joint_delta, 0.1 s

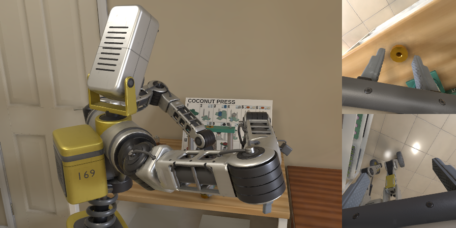R joints 132 69 -122 128 -74 88 -121, 329 -270 214, 0 0 -100, -7 -100 0, 110. L joints 96 27 -120 104 89 -62 83, 402 100 33, 0 0 -100, -12 99 0, 48. Torso joints 462. Base. Camera -223 -931 720, 41 86 -30, 90 -44 -3

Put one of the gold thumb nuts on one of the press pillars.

R499500499501499499501500 L485488487488485513507500 T501 B500500500
